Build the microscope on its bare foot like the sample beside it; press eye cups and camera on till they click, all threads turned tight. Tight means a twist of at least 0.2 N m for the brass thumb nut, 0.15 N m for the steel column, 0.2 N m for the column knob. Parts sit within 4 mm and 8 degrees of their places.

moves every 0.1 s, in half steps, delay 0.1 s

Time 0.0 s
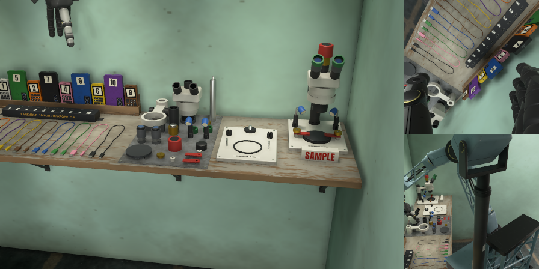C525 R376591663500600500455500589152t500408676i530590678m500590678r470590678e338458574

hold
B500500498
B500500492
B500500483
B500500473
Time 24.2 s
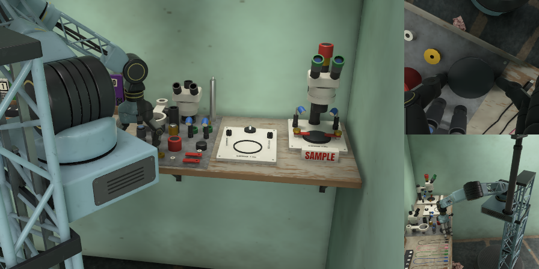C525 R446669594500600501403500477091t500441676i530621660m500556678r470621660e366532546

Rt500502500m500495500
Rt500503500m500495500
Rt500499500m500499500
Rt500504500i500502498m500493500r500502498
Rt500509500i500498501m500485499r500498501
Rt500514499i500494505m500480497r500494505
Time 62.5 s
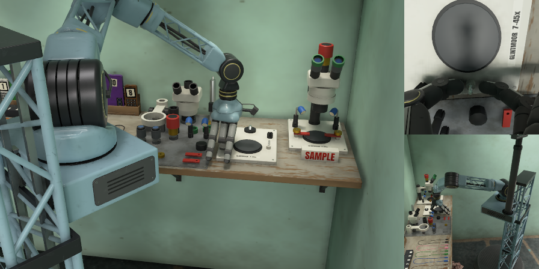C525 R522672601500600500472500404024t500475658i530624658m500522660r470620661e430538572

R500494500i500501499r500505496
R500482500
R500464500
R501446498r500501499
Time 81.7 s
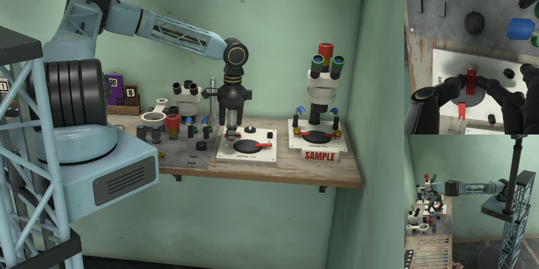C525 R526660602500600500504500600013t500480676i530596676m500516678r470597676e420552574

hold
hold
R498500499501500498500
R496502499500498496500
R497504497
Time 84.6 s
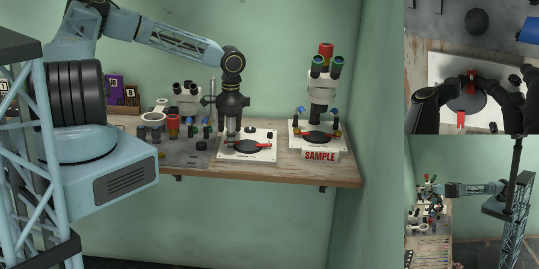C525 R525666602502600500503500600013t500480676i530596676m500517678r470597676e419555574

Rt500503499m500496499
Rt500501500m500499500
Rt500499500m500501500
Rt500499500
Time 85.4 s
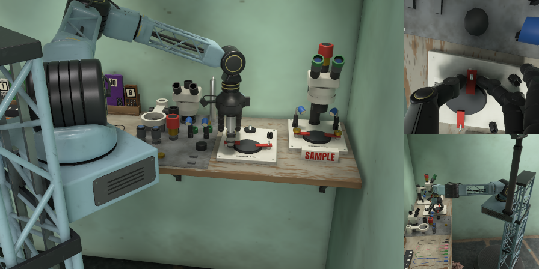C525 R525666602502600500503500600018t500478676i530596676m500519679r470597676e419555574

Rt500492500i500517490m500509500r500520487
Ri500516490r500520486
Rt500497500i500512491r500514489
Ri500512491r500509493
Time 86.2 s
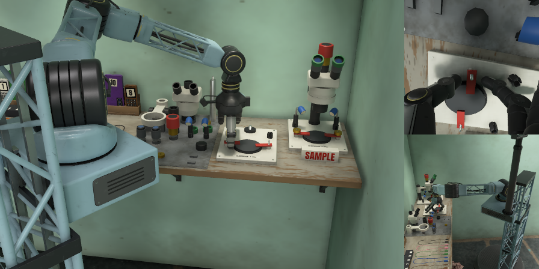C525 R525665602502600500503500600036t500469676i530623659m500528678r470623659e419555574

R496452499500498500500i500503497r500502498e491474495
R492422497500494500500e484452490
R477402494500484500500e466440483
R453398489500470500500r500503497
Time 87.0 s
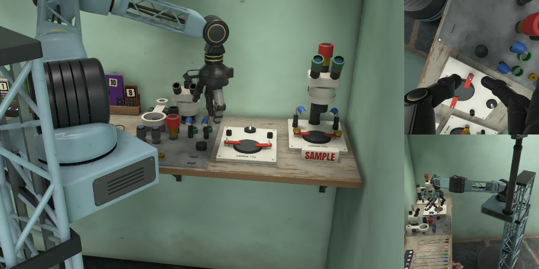C525 R505641597501600501460499592036t500469676i530622659m500528678r470622659e399534565

R381532471497426501500e409484458
R383542470497428501500
R387548471498430499500
R391554473497432501500
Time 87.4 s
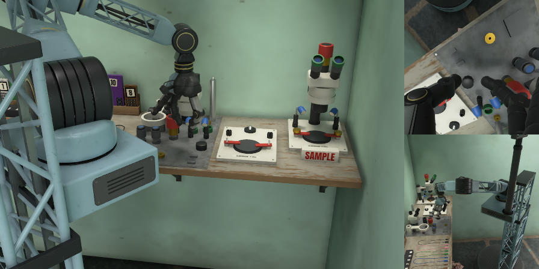C525 R484647592501600501424500565036t500469676i530622659m500528678r470622659e385531558

R404560477497440501500e440508467
R428564482499456502500e454520479
R454558487500472500500
R481542495
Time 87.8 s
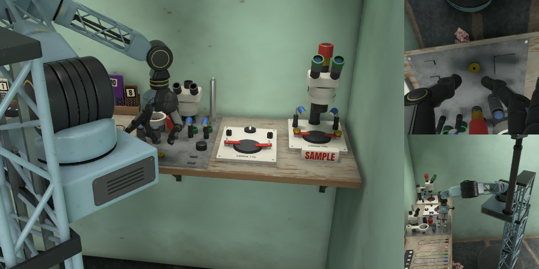C525 R466661588501600500405501531036t500469676i530622659m500528678r470622659e372534551

R494526498
R501512498499500502500
hold
hold
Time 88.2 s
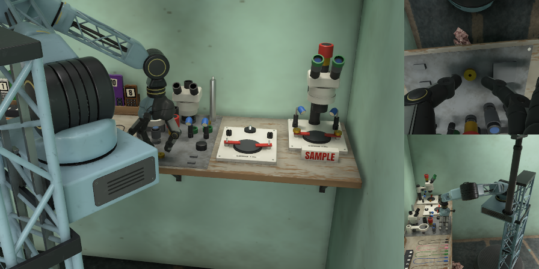C525 R465664587501600500404501529036t500469676i530622659m500528678r470622659e372536552

hold
R503512499
R504526500502500501500
R504532500
R502526501
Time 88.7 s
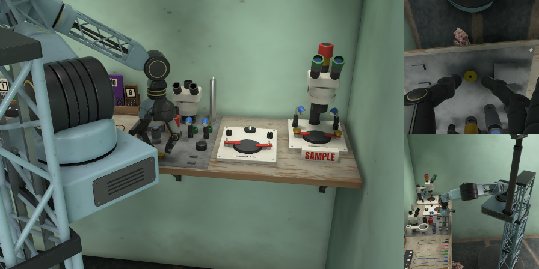C525 R465666587500600500404500529036t500469676i530622659m500528678r470622659e373537553

R500516500
hold
hold
hold
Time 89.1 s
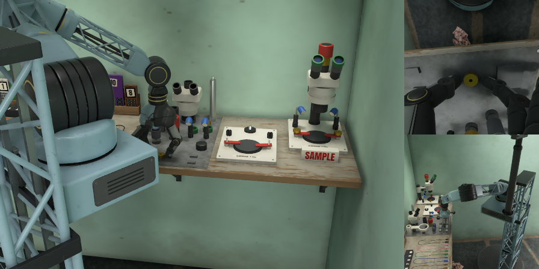C525 R466670588500600501404500529036t500469676i530622659m500528678r470622659e374539554

Rt500502500i500503498m500498500r500502498
Rt500505500m500494500
hold
Rt500505500m500494500r500503497
Rt500505500m500494500
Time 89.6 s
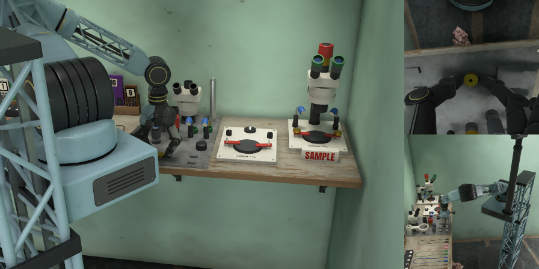C525 R466670588500600501404500529028t500473676i530624657m500524678r470621660e374539554

Rt500505500m500494500
Rt500501500m500497499
Rt500504498i500496503m500491496r500502498
Rt500508497i500493506m500486494r500498502
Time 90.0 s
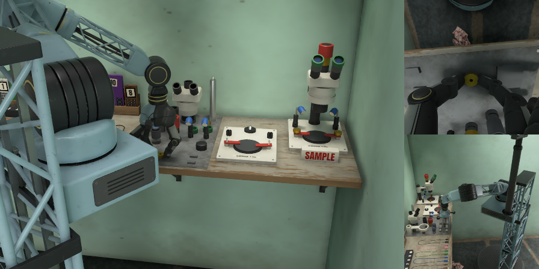C525 R466670588500600501404500529023t500475676i530624657m500521679r470621661e373539554

Rt500509496i500492506m500485494r500494505
R501498498t500510497i500492506r500492506
R506490500500496500500i500492506r500492506
R521478501500492500500i500492505r500494504e508492503
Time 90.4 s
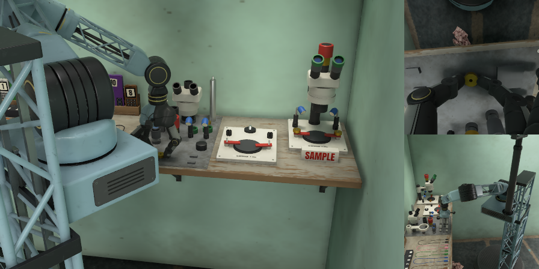C525 R466670587500600501404500529021t500476676i530615664m500519678r470614666e373539554

R554470505500478500500i500492505r500495503e532494518
R588468509500464500500i500492505m500486495r500496503
R619468512500454500500i500492505r500495503
R632468512500448500500i500492504
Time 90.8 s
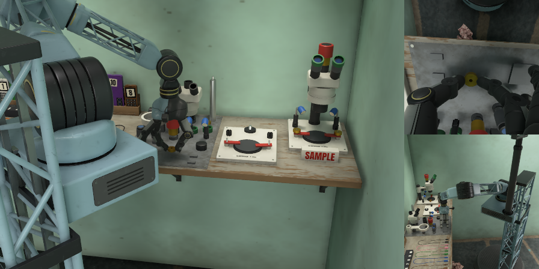C525 R478664589500600500401500511021t500476676i530605670m500519678r470608670e380538557

R636468512500446500500i500492504r500499501e613496546
R636470514502444501500i500493504r500498501e613502541
R638472512503444499500
R638472512501444498500r500499500
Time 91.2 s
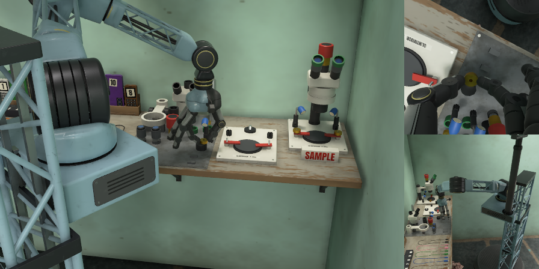C525 R505658591500600500404500473021t500476676i530597675m500519678r470604673e402536566

R636472512501444498500r500499500
R638474514501444498500r500498501
R638480512503444499500r500496502
R636486514501446498500e622516509
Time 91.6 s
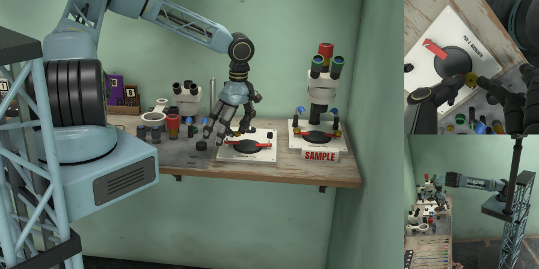C525 R533653593500600500421500438021t500476676i530595677m500519678r470602673e426536571

R622502511501452498500e611526507
R601518509501460498500r500497501e595530503
R560530505503474499500e561530503
R526532503e529522502
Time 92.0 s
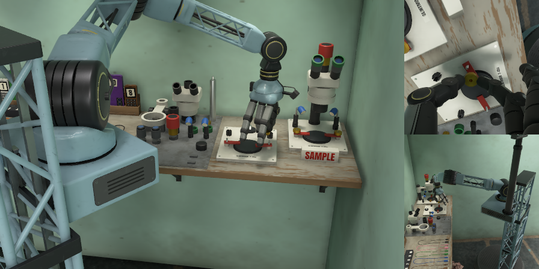C525 R557655595500600500446499416021t500476676i530595677m500519678r470597675e453542572

R501522503r500497501e506510502
Re497504501
hold
R499498497
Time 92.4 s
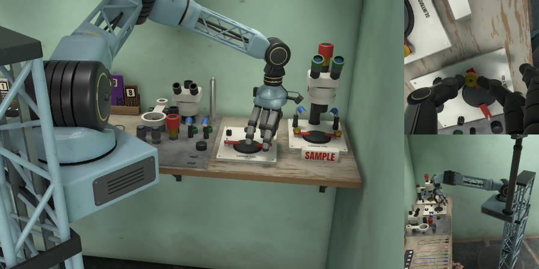C525 R558658595500600500447500415021t500476676i530595677m500519678r470595676e453543572

R498498499500500500500
hold
R500500500
R500502500498500499500
R499502502498498499500
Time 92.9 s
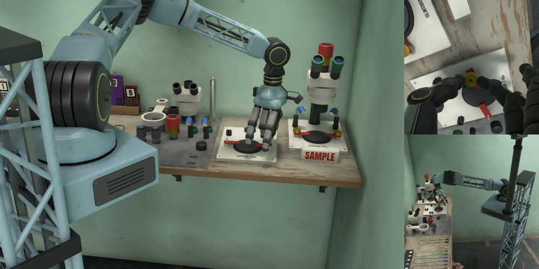C525 R557658595500600500447500415021t500476676i530595677m500519678r470594676e453544572

R497504501
R497506501
R500510500
R500510500
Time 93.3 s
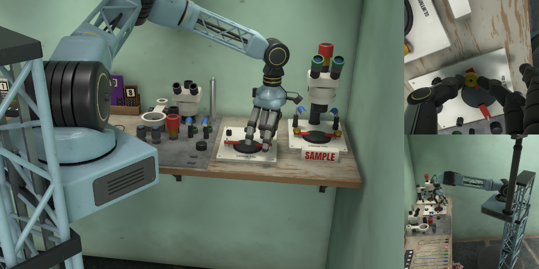C525 R557659595501600499448500415021t500476676i530595677m500519678r470594676e453545573

R501510498
R501508498
R500508500
R500510500
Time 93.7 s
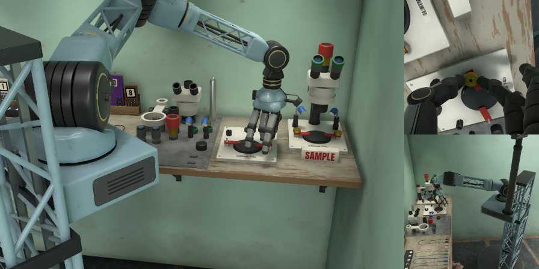C525 R557661595501600500448500415021t500476676i530595677m500519678r470594676e453546573

hold
hold
hold
R500502500500534500500
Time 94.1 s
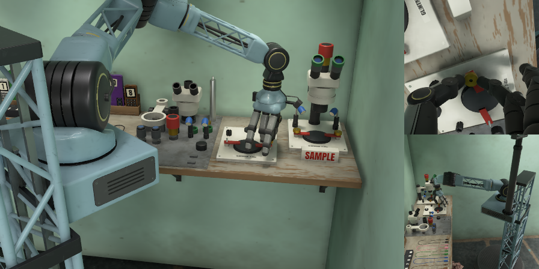C525 R557662596501600500448500415021t500476676i530595677m500520678r470594676e453546573

R501502498500570500500
R501502498499590502500e491534507
R501502498499590502500
R500502500500590500500m500487496e489532507
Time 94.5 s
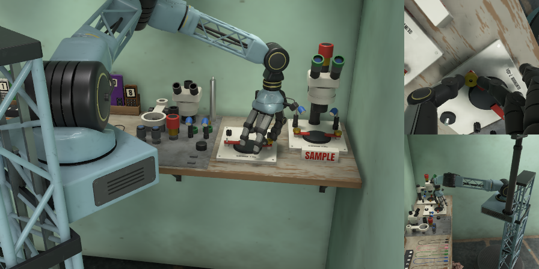C525 R557662596500600500415500447021t500476676i530595677m500519678r470594676e452551574

R498502499500592500500
R498502499500592500500
R501502498500590500500
R499502497500588500500
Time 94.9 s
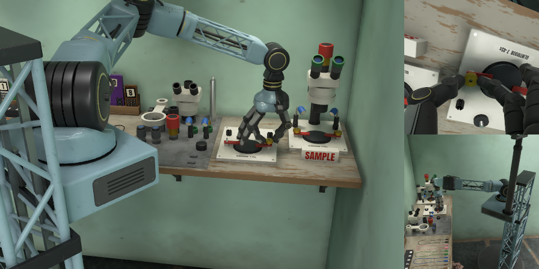C525 R557662596500600500400500499021t500476676i530595677m500519678r470594676e450554575

R499502497499588502500e497520503
R500502500499588502500
R500502500499588502500
R498502499500588500500
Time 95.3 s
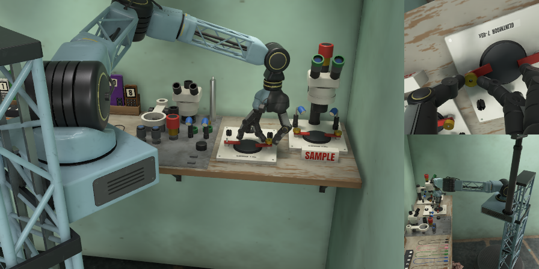C525 R558662596500600500418500557021t500476676i530595677m500520678r470594676e449557575

R499502497500588500500
R498502499500588500500
R498502499499586502500e499516502
R498502499499586502500
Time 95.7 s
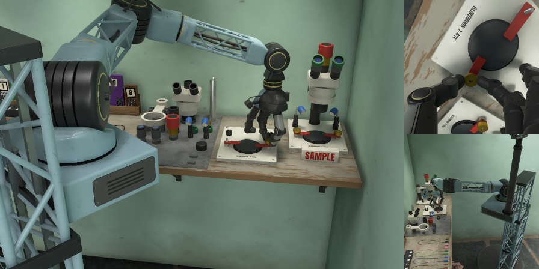C525 R558662596500600500472500596021t500476676i530595677m500520678r470594676e449559575

R498502499500588500500
R498502499500588500500
R498502499500588500500
R500502500500586500500e497512501
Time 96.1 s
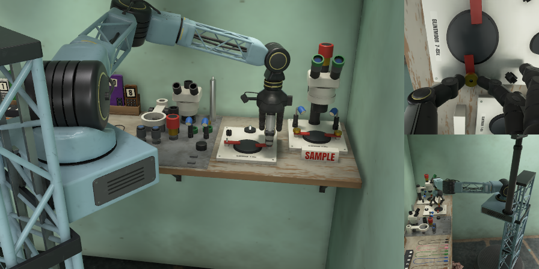C525 R558662596500600500532500595021t500476676i530595677m500520678r470594676e448561576

R498502499500562500500
R497502501500530500500
hold
hold
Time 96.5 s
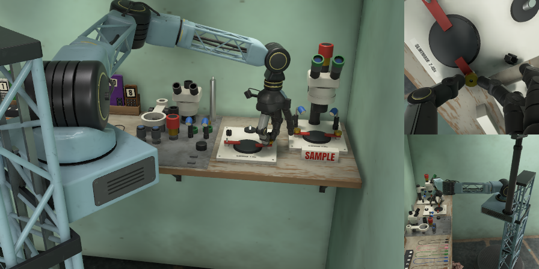C525 R558662596500600500563500578021t500476676i530595677m500520678r470594676e448562576

R500500500500500500500
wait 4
R500500500
hold
hold
hold
R500502500500498500500t500506498m500492497
R497502501500490500500t500501500m500499500
R497502501500462500500t500499500m500501500e512462496
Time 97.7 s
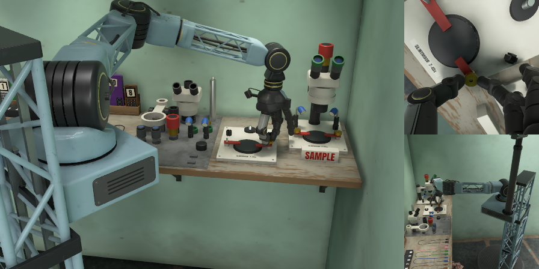C525 R558662596500600500562500578021t500476676i530595677m500520678r470594676e448562576

R497500501502434501500
R499498502502416501500t500499500e515450493
R500498500500412500500t500499500m500500499
R500498500500410500500t500496500m500503500
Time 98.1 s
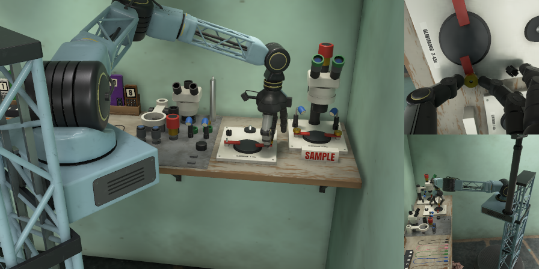C525 R557662596500600500522500598026t500474676i530595677m500522679r470594676e451553575

R501500498500408500500t500496500m500504500
R501500498500408500500t500497499i500502499r500502499
R498498499500410500500t500500499i500516491m500503500r500515492
R498498499500410500500t500501500i500519489r500517491
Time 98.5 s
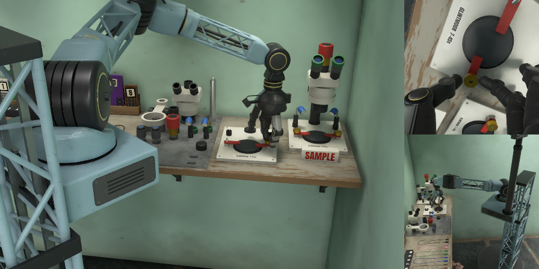C525 R558662596500600500459500591032t500470676i530596676m500526678r470595676e453550574

R500500500500410500500i500519488r500516490
R500500500500410500500i500515489r500515489
R499500497500410500500i500511491r500513491
R501498498501410498500i500507494
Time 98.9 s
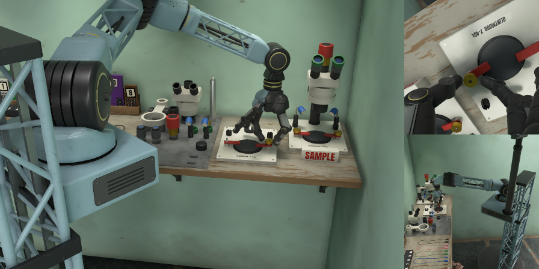C525 R557662596500600500413500550033t500471676i530619662m500527678r470617663e454545573

R501500498500410500500i500504497r500505496
R500498500500410500500i500502498r500502498
R499500497500410500500
R499500497502410501500
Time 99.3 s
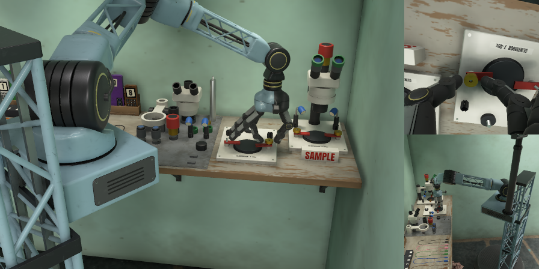C525 R557662596500600499400500497033t500471676i530624657m500527678r470624658e456542572

R501500498500410500500
R503498499500410500500
R499498502500410500500
R500498500502410501500
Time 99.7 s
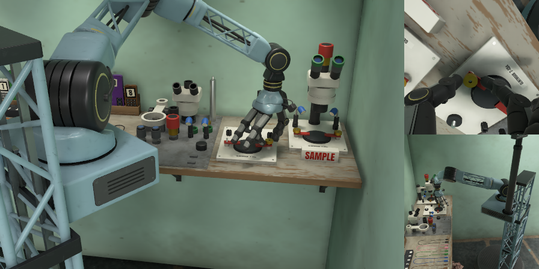C525 R557662595500600499421500438033t500471676i530624657m500527678r470624657e459537570

R501500498500408500500
R503500499500408500500
R502500501500408500500
R503500499500406500500
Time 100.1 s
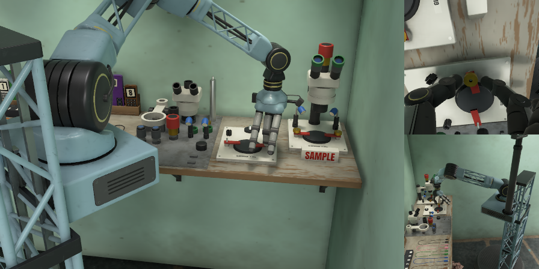C525 R557662595500600500474500403033t500471676i530624657m500527678r470624657e463532567

R500498500502406501500
R500500500502406501500
R500500500500408500500e522480487
R500502500500430500500
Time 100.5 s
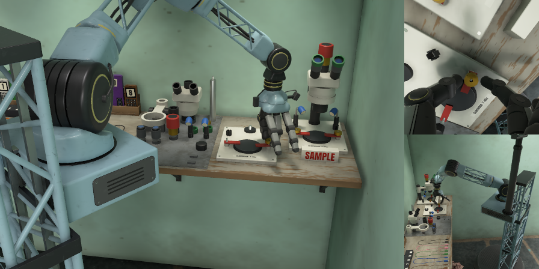C525 R558662595500600500546500411033t500471676i530624657m500527678r470624657e470525563

R500500500500464500500
hold
hold
hold
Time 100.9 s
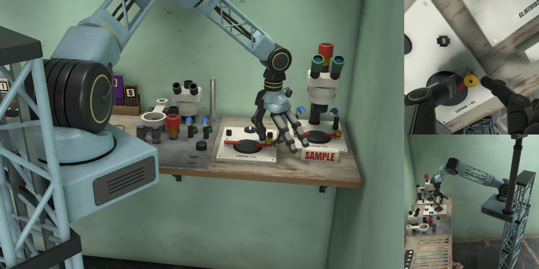C525 R558662595500600500566500425033t500471676i530624657m500527678r470624657e471524563

R498500499500502500500t500502500m500497500
R498502499500504500500t500505500m500494500
R500502500500506500500t500505500
R500500500500514500500t500505500m500494500e492510505
